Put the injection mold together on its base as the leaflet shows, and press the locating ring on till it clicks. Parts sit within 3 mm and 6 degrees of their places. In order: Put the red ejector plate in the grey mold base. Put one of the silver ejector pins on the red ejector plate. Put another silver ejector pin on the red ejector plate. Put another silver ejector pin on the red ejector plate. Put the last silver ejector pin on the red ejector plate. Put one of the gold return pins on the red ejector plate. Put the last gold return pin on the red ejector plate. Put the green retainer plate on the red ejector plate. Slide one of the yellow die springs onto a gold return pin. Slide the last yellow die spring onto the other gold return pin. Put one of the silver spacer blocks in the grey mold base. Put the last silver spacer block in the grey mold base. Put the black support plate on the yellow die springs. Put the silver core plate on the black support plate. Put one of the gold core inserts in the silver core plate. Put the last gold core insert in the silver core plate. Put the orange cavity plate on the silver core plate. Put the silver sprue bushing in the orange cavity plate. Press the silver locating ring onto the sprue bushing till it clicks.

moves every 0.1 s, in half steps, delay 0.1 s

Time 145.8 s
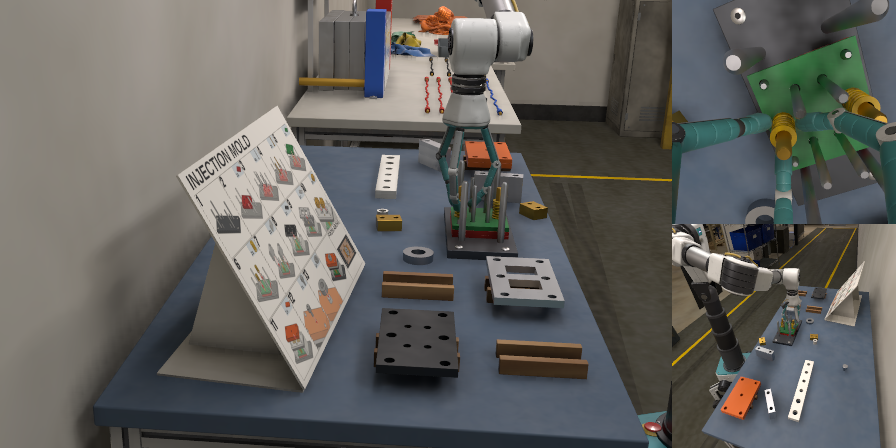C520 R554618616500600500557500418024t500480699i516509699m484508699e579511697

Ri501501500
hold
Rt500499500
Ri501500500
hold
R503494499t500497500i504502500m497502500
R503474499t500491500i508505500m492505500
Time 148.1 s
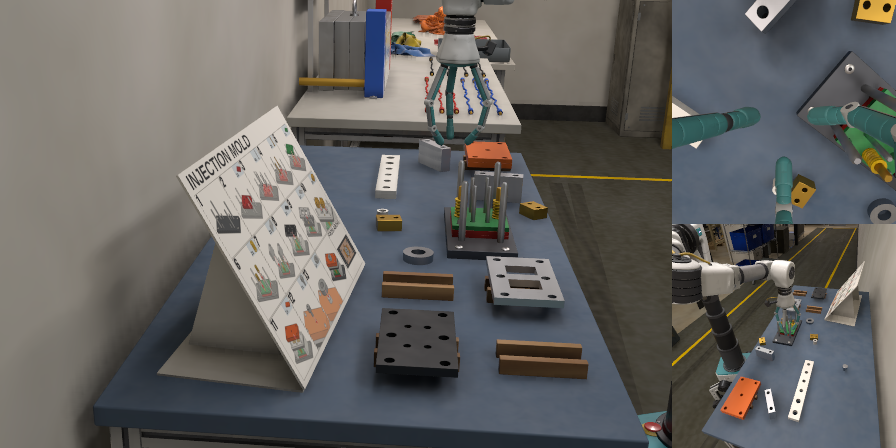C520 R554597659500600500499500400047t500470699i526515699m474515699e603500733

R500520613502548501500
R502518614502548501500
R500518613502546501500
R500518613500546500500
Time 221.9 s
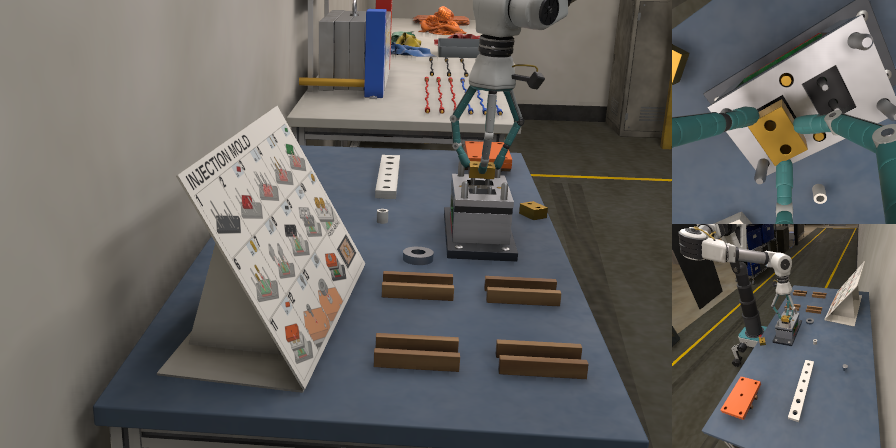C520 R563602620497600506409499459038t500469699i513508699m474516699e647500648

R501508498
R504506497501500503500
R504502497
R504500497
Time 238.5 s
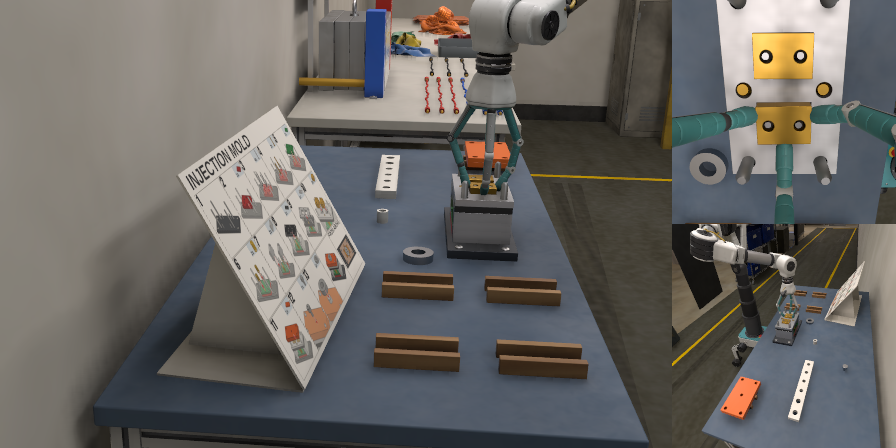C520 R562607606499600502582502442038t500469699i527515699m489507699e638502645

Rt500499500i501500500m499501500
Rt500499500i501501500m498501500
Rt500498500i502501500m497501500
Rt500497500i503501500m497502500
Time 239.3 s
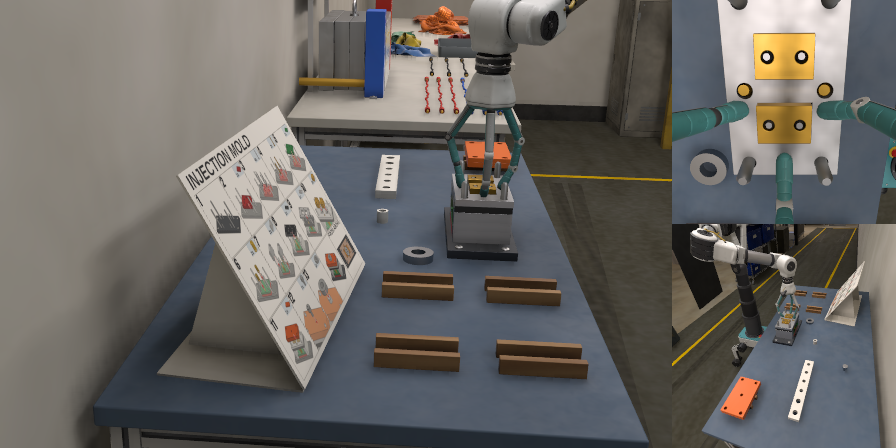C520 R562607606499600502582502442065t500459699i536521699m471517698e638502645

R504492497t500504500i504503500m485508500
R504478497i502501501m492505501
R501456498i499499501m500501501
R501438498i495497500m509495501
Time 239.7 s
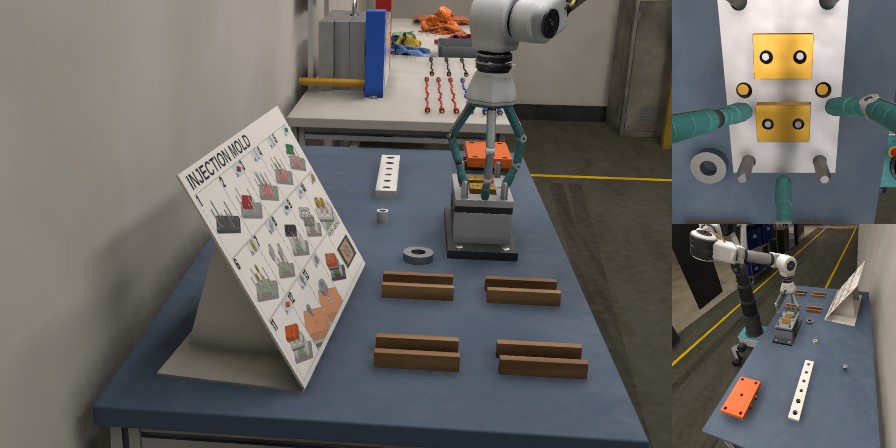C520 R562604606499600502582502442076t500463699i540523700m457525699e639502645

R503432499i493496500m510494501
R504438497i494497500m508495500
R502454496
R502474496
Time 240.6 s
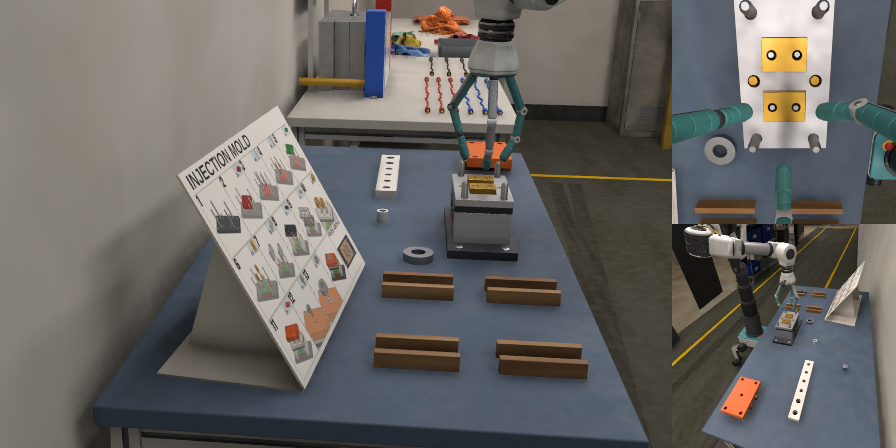C520 R562593606499600502582502442062t500463699i532519700m467519699e641499646

B501486502
B502474504
B503464505
B503456507
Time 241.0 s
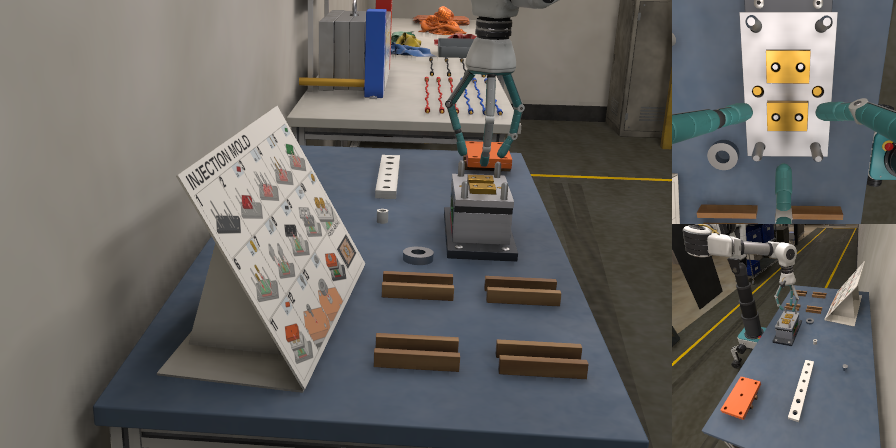C520 R561593613499600503582502443062t500463699i532519700m467519699e640499656

B504449508
B504444508
B504441509
B505439510
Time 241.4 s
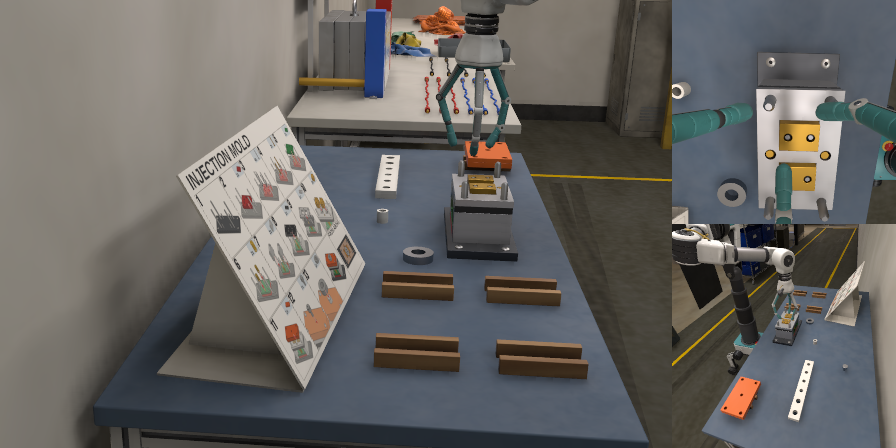C520 R559593635499600502584502445062t500463699i532519700m467519699e637499678

B505439509
B505441509
B504445509
B504449508
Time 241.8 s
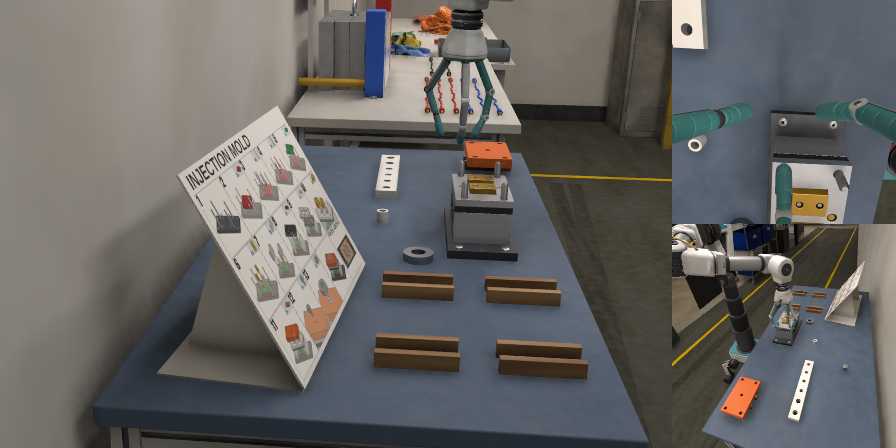C520 R555594657499600502585502447062t500463699i532519700m467519699e632499702

B503456506
B502465505
B502475504
B501485502
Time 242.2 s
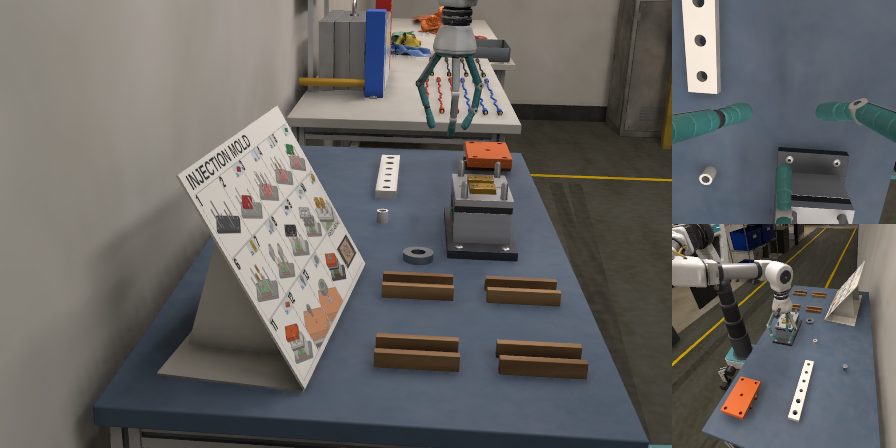C520 R553594671499600502586502449062t500463699i532519700m467519699e629498717

hold
hold
hold
hold
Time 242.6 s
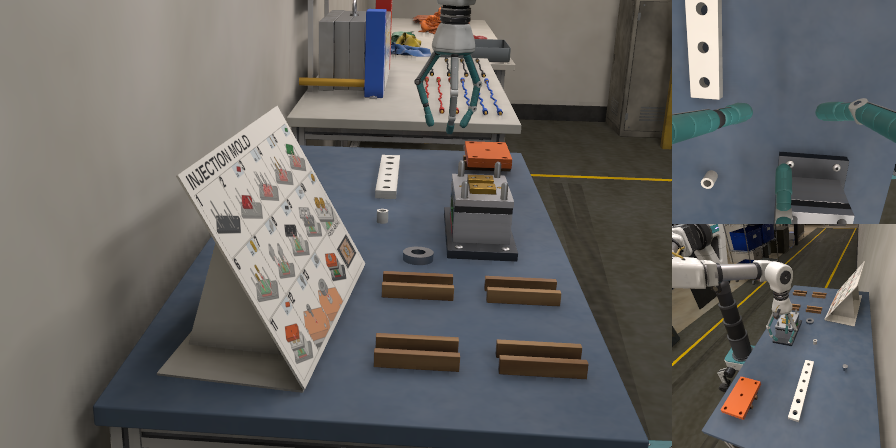C520 R553593671499600502586502449062t500463699i532519700m467519699e628498718

hold
hold
hold
hold
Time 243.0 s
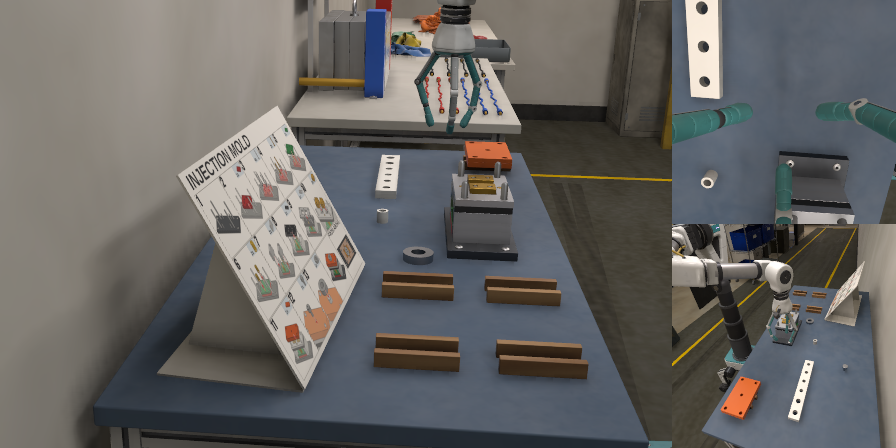C520 R553593672499600502586502449062t500463699i532519700m467519699e629498718

hold
hold
R504500505500508500500t500496500i504502500m497502500
R509502514500518500500t500490500i508505500m492505500
R513506523500530500500t500485500i513507500m487508500
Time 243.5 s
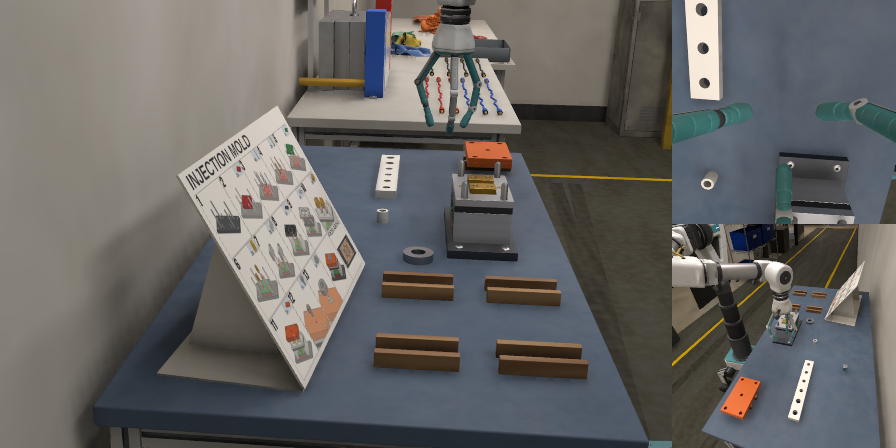C520 R553594672499600502585502447066t500460699i534520700m466519699e630499719

R516508531499540502500t500483500i515508500m485509500
R518510534499544502500t500483500i515509500m485509500
R519510537499548502500t500483500i515509500m485509500
R518510539500548500500t500483500i515509500m485509500
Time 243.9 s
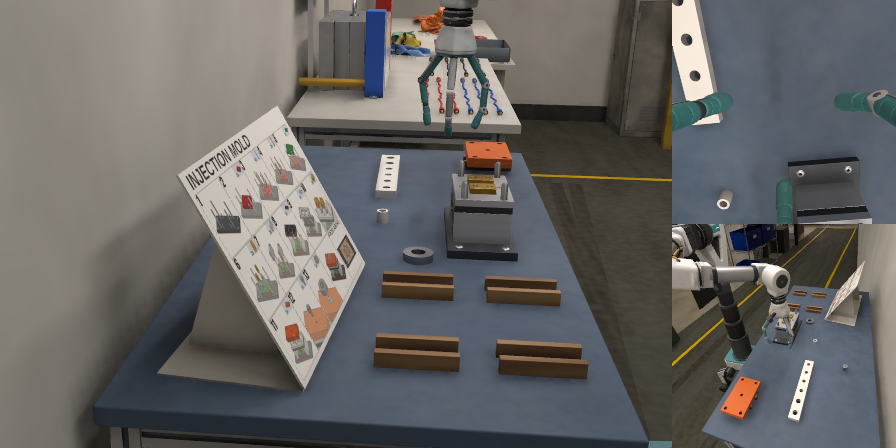C520 R556595677499600502571502430109t500439699i552530700m448530700e635500721

R518510539500548500500t500485500i514508500m486508500
R518510539500548500500
R518512539499548502500
R520512540499548502500
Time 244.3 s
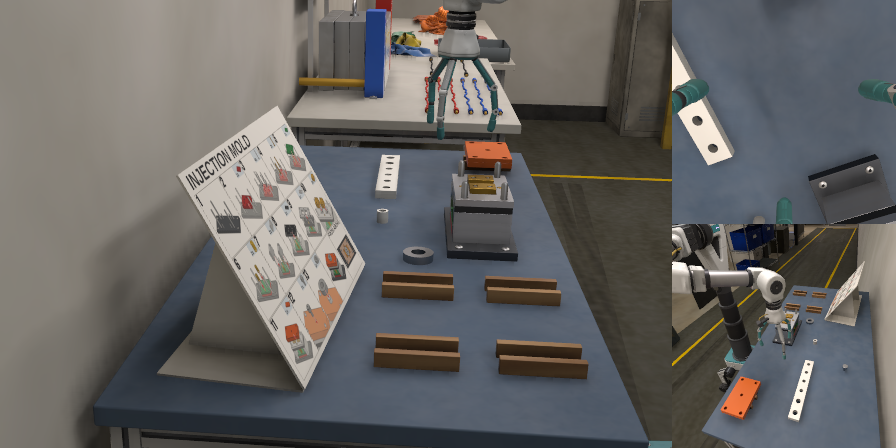C520 R559597684499600502548502413145t500421700i568539700m432540700e640501723

R520512540500548500500
R519510537500548500500
R519510537500548500500
R519510537500548500500
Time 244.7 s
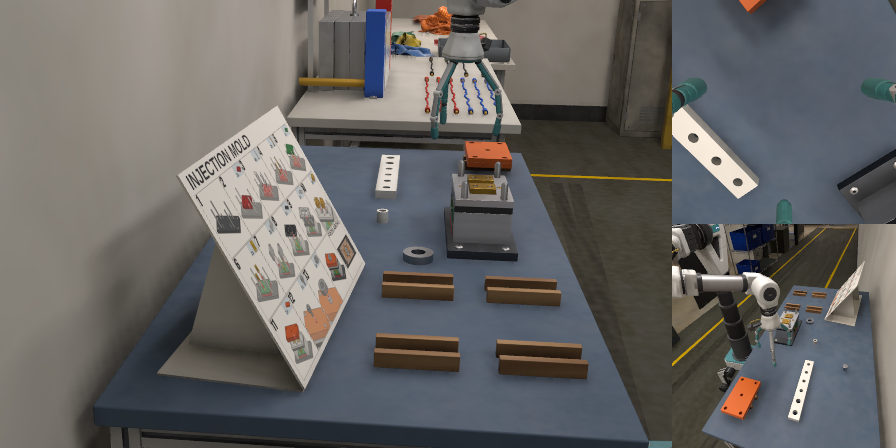C520 R562600691499600501522502402145t500421700i568540700m432540700e644502724

R518510539500550500500
R518510539499550502500
R518510539499548502500
R518512539500548500500
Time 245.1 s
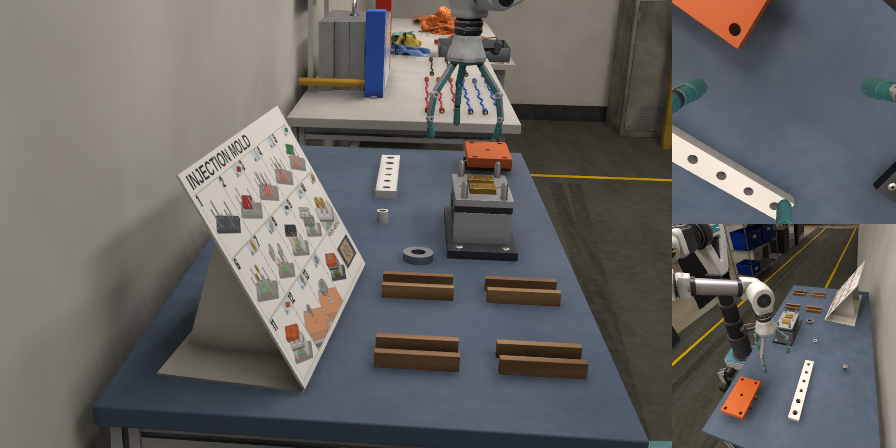C520 R564602698499600501493501400146t500421700i568540700m432540700e649502726

R518512539500548500500
R518512539500548500500
R519510537500548500500
R519510537500548500500
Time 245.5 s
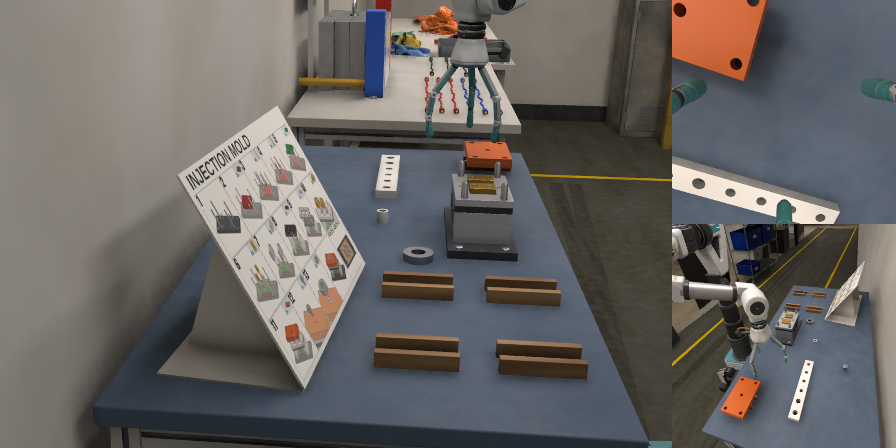C520 R567605705500600501465501406146t500421700i568540700m432540700e653502727

R518510539500548500500
R518510539500548500500
R519510537500548500500
R519510537500548500500
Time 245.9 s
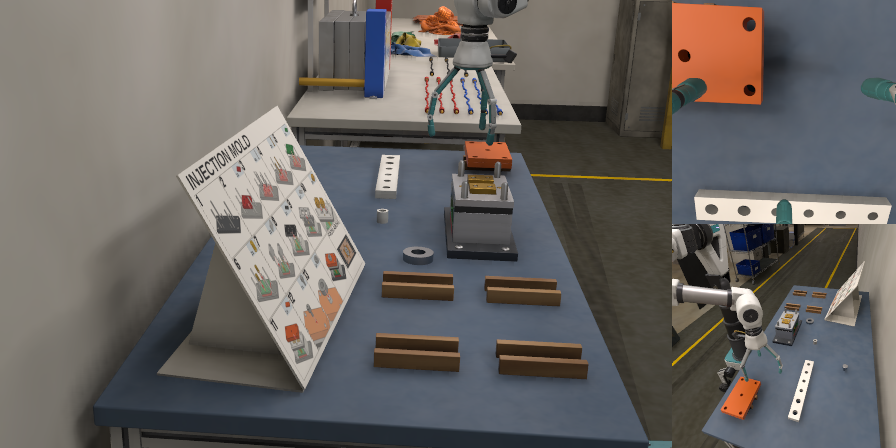C520 R570607711500600501441501420146t500421700i568540700m432540700e656503727

R518510539500548500500
R518510539502548501500
R518510539502548501500
R521512538500550500500
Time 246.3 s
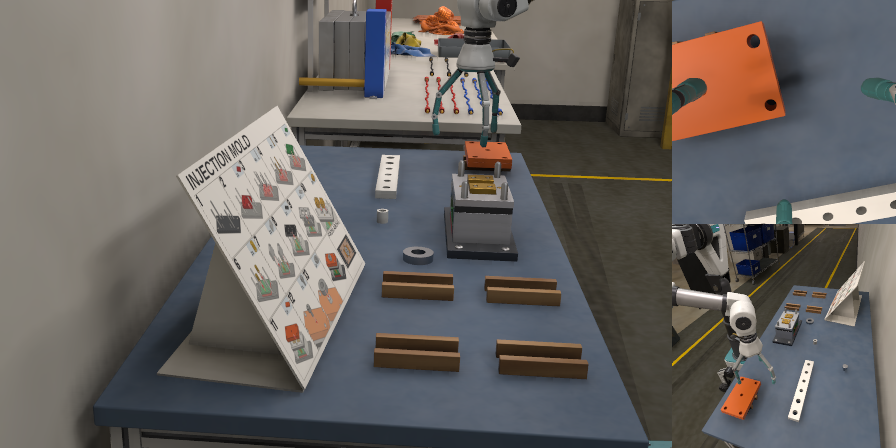C520 R573609718500600501420501439146t500421700i568540700m432540700e659503728

R521510538499550502500
R519510537499548502500
R518510539500548500500
R518512539500548500500
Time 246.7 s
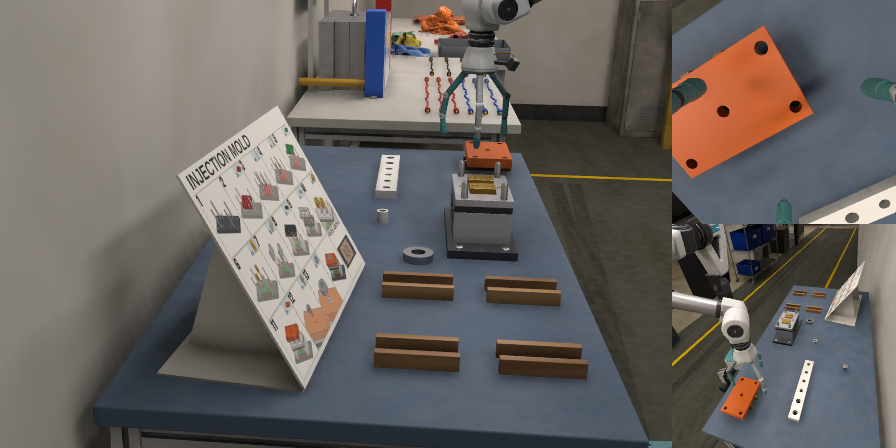C520 R576611725500600500406500465146t500421700i568540700m432540700e662502728

R518512539500548500500
R518510539500548500500
R517508536500546500500
R516506531500538500500
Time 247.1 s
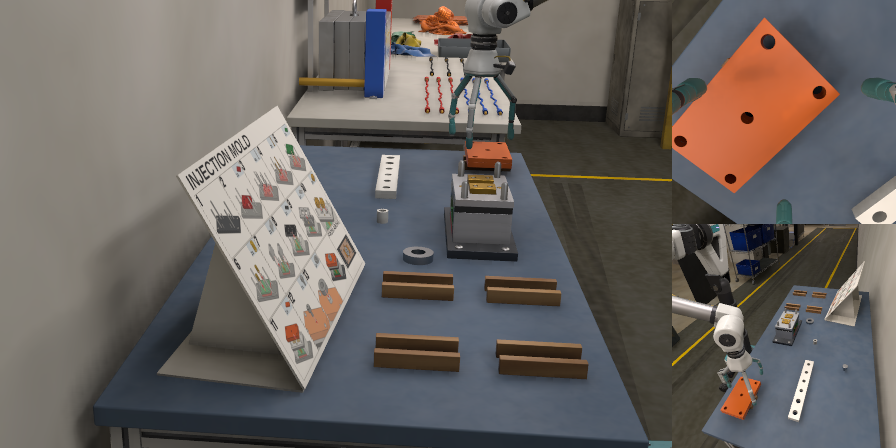C520 R579614732500600500400500492146t500421700i568540700m432540700e664502728

R513506523500530500500
hold
hold
hold
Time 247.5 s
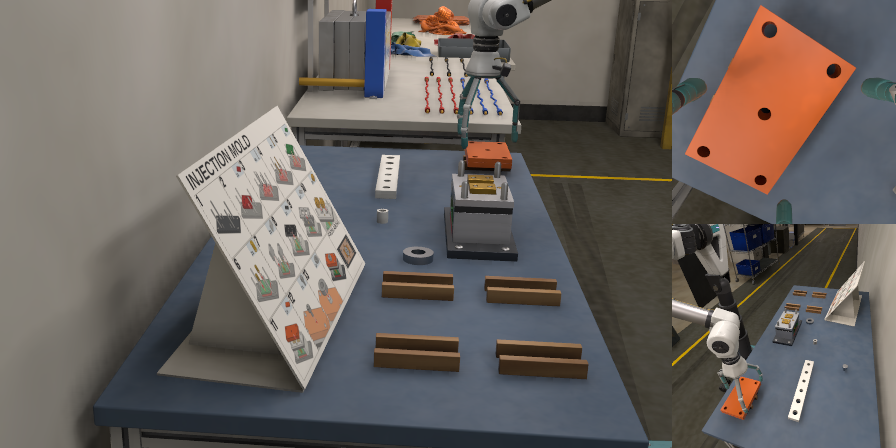C520 R581615736500600500400500509146t500421700i568540700m432540700e665502728

hold
R503510499
R504522500
R504534500
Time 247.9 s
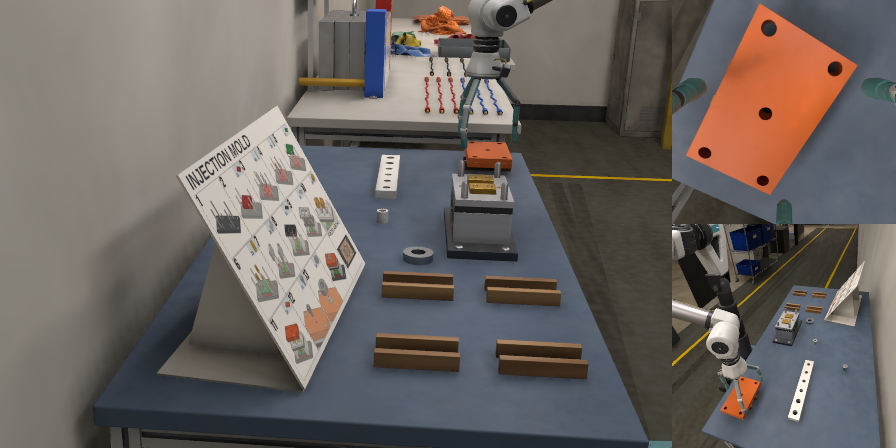C520 R581617736500600500400500509146t500421700i568540700m432540700e664503728

R504536500502502501500
R503532499
R503526499
R502516496
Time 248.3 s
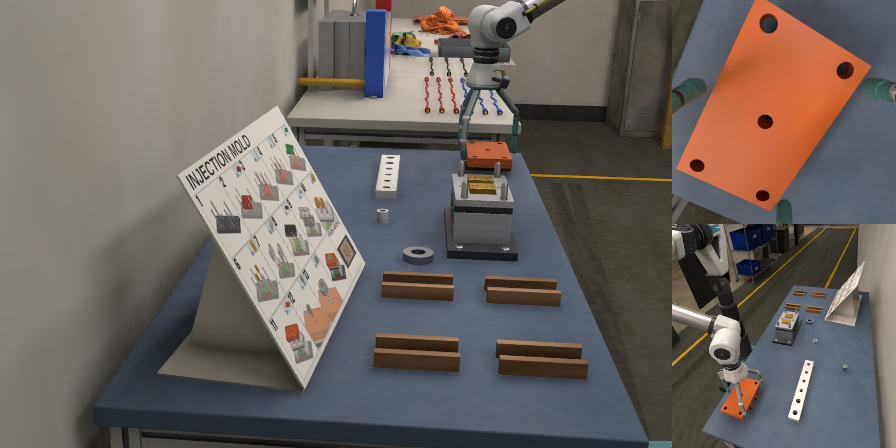C520 R581623736500600500400500510146t500421700i568540700m432540700e662504728

hold
R502500496
hold
hold
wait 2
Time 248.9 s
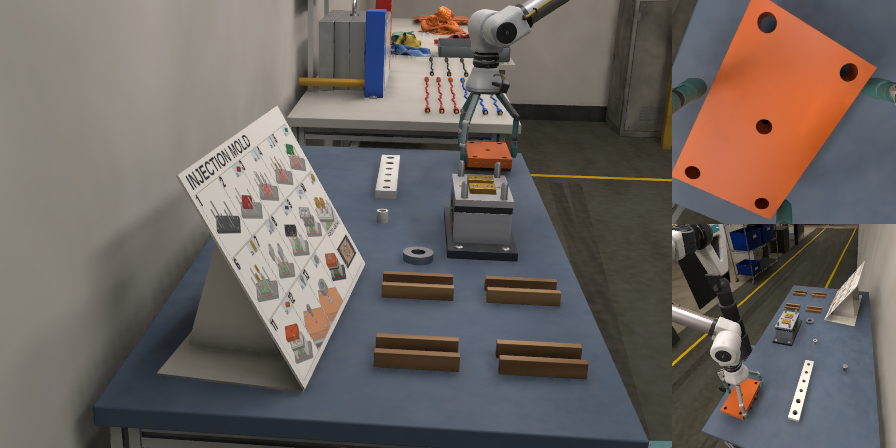C520 R581624736500600501400500510146t500421700i568540700m432540700e661504728

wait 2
Rt500505500i497498500m504497500
hold
Rt500505500i497498500m504498500
Rt500505500i497498500m504498500
Rt500501500i497498500m504497500
Ri497498500m504497500
Ri496498500m504497500
Ri496498500m505497500
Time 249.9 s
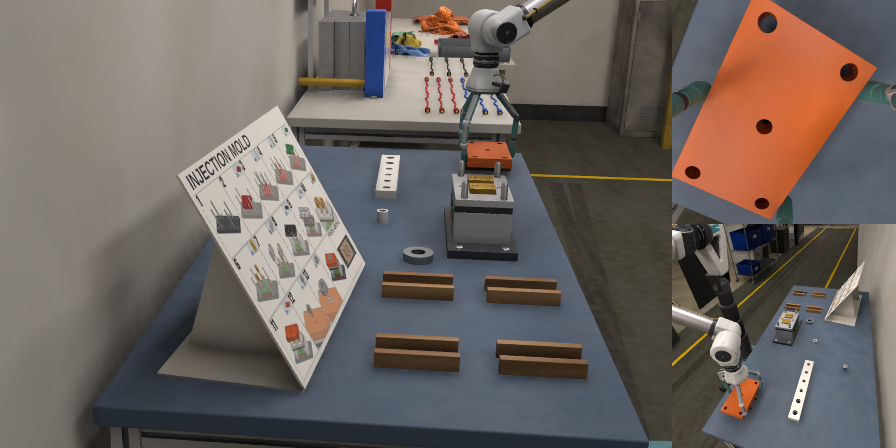C520 R581624736500600501400500510133t500426699i562536700m438537699e661504728

Ri501500500m505496500
Rt500508501i491494501m509493501
Rt500528501i468480500m531480500
Rt500546498i446468493m553468493
Rt500553495i448465489m555463488
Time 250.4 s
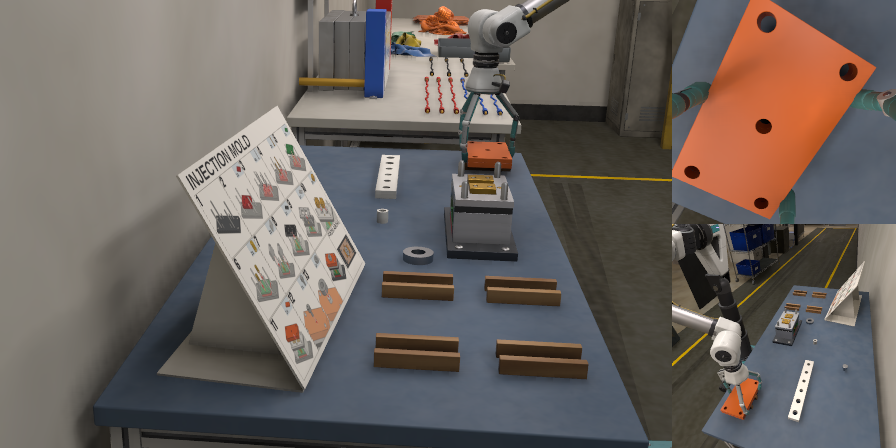C520 R581624736500600501400500510108t500428699i543534701m458535700e661504728

Rt500555494i465464491m537462490
Rt500550496i482461493m519460493
R504496497i488460494m513458493
Rt500551496i490459494m511458493
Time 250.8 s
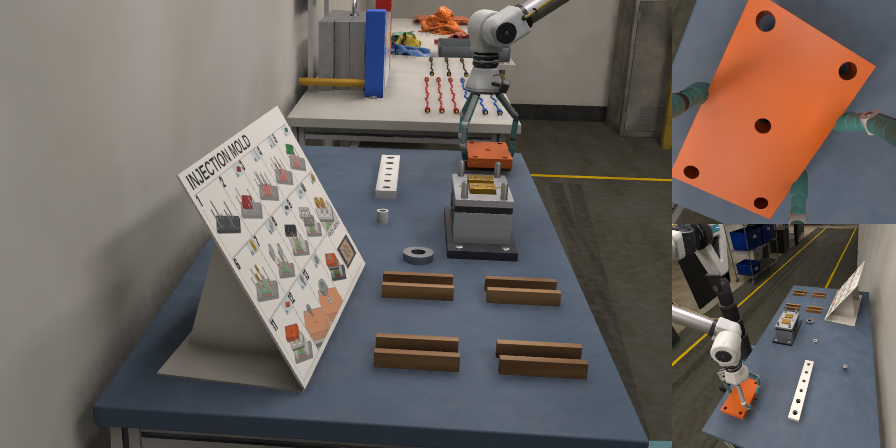C520 R581624736500600501400500510095t500426699i530532700m471532699e661504728

R505496498i491460494m509458493
R505494498i493460495m507457494
R505480496i495459495m505456494
R503466490i496458494m504456494
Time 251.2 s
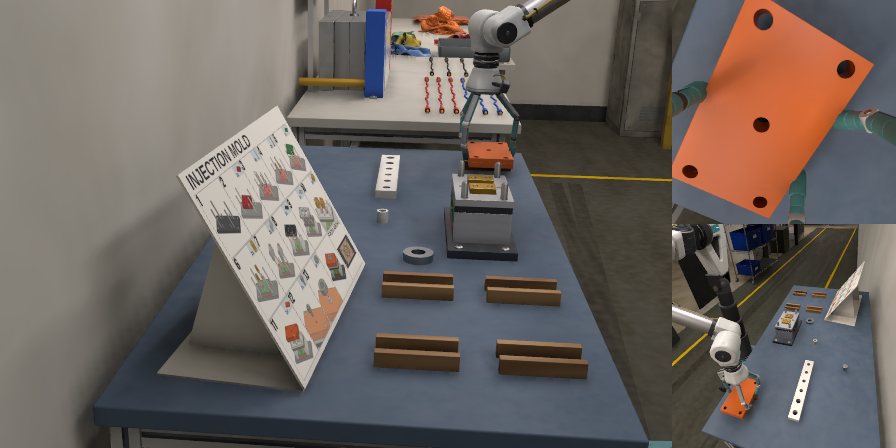C520 R582624736500600500400500510095t500426699i532531700m471532699e662504728

R499456468
R495454439
R495450405
R493448382
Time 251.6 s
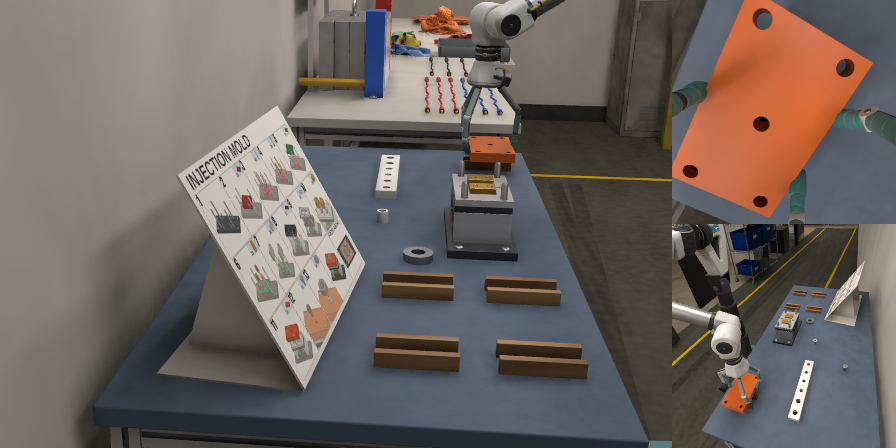C520 R581618729499600501400499510095t500426699i532531700m471532699e664503728

R494446368
R494448364
R493450361
R493450361
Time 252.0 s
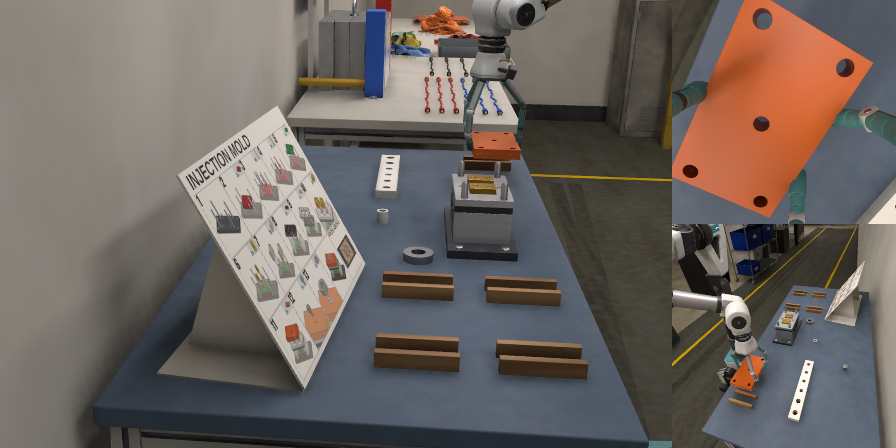C520 R579611707499600501400499510095t500426699i532531700m471532699e662503728

R495452362
R495450362499498497500e446504490
R495452362e437500488
R493450361
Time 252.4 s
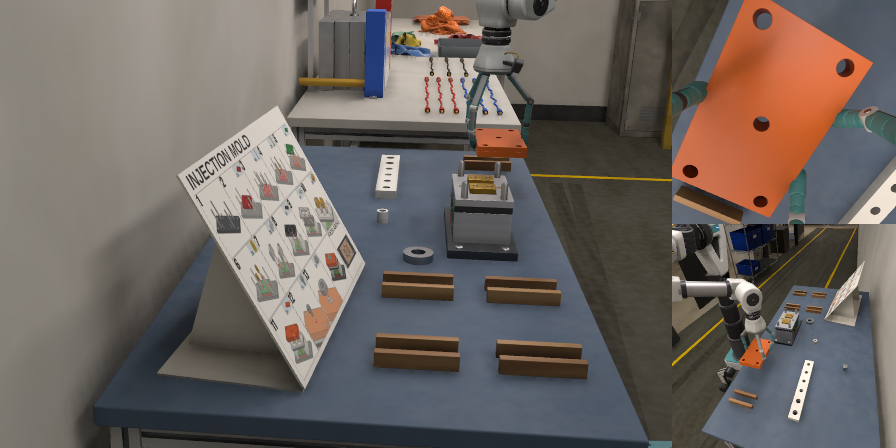C520 R577604684500600501400500509095t500426699i532531700m471532699e653504727

R493454361
R493456361498500499500
R494462359
R494466359
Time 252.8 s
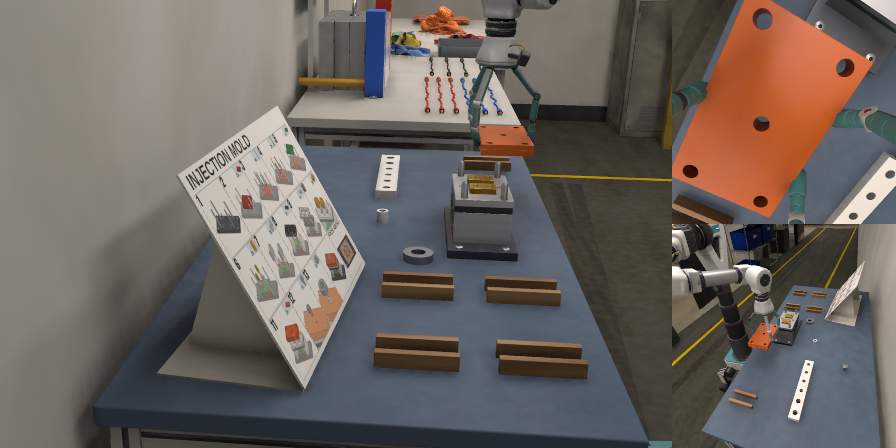C520 R575597661500600501400500509095t500426699i532531700m471532699e639505722

R493474357
R495480358
R495486358
R495490365e403510430
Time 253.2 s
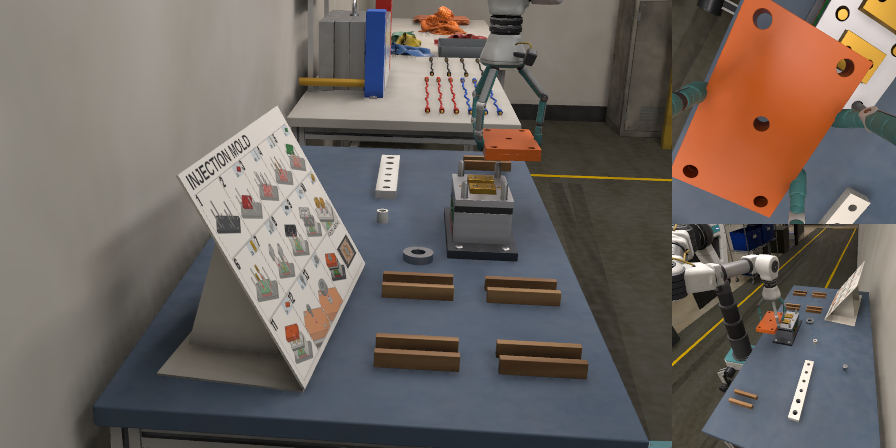C520 R573595637500600501400500509095t500426699i532531700m471532699e621508713

R497494384e420508436
R497494411e440506446
R499494445e468504470
Re489502490
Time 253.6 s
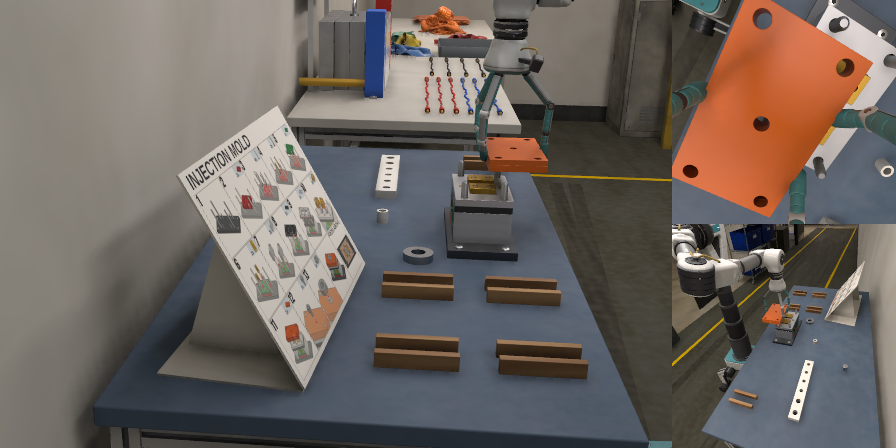C520 R571595620500600501400500509095t500426699i532531700m471532699e608510703

hold
hold
hold
hold
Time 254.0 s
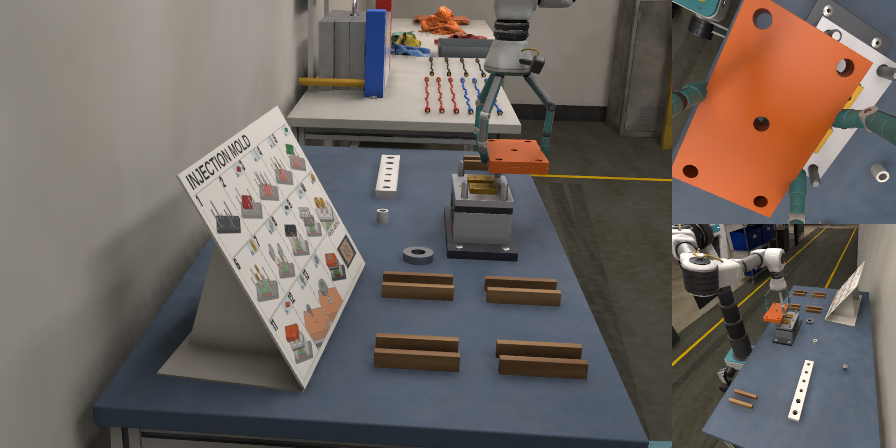C520 R571595620500600500400500509095t500426699i532531700m471532699e608510702

R488494492
R471496487
R449498481501502498500
R437498479
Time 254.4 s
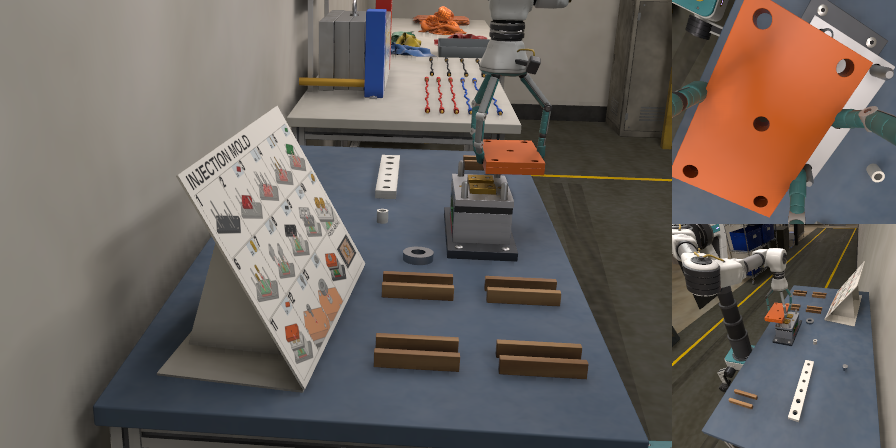C520 R567595618500600500400500509095t500426699i532531700m471532699e605510700

R439498480500502500500
R449496481
R471496487
R488494494500502500500
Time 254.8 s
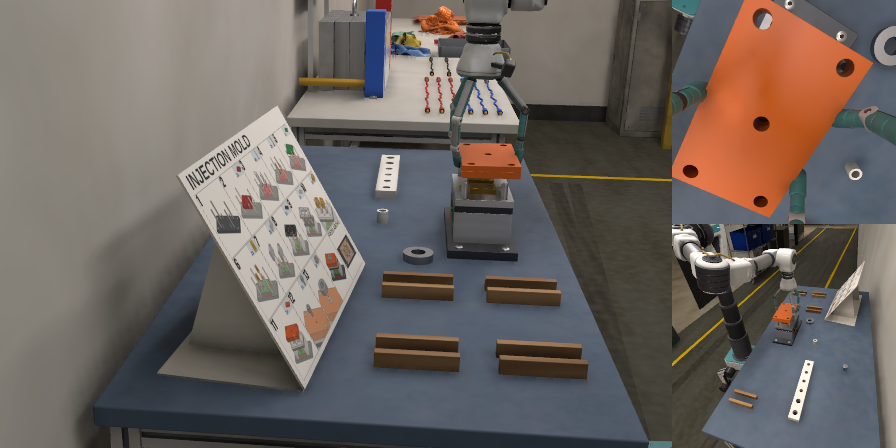C520 R558596616500600500401500510095t500426699i532531700m471532699e601511695

hold
hold
hold
R502494496e501492503
R502500496
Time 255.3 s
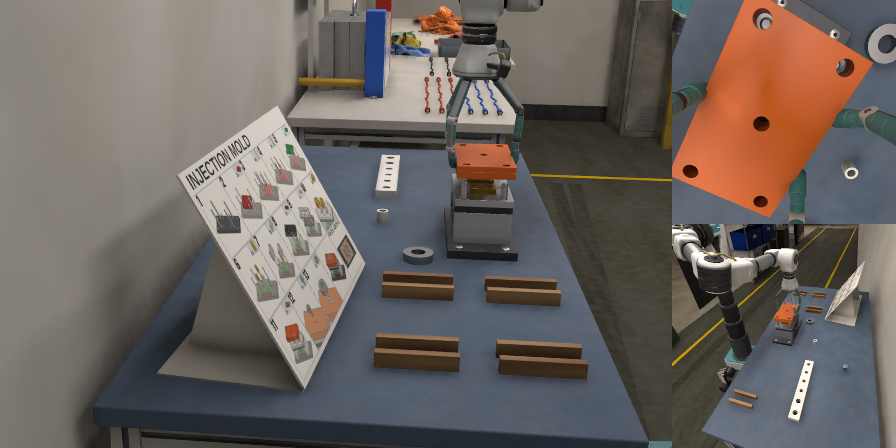C520 R557596616500600500401500511095t500426699i532531700m471532699e601511695

R501504498
R503506499
R503506499
R504506497500500500500
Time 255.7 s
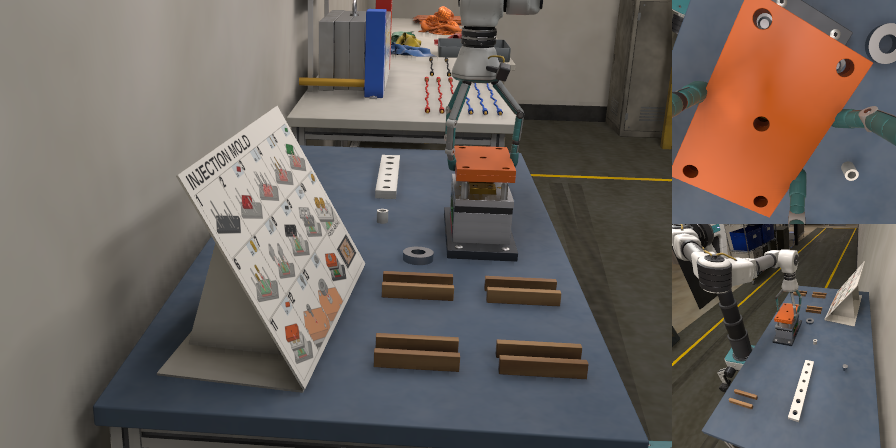C520 R557598616500600500401500511095t500426699i532531700m471532699e601511695

R504506497
R502506496
R501506498
R501508498
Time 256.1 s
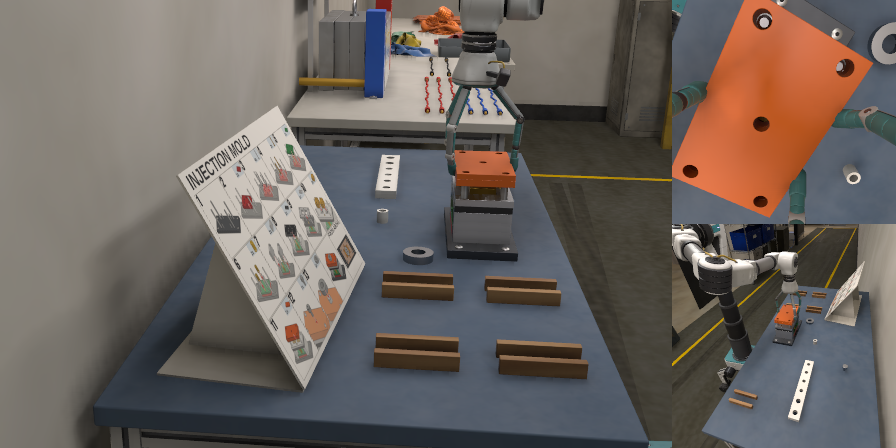C520 R557600616500600500401500511095t500426699i532531700m471532699e601512695

R504508497
R504508497
R504506497
R504506497t500554496i494458493m503457494
